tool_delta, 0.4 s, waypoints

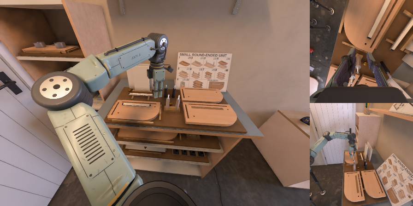R 10 328 483, 0 100 1, -32 -1 95, 30. Base. Head 5 40. Camera 488, 0 64 77, 100 0 0

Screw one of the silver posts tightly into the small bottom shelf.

R431489500501501500510
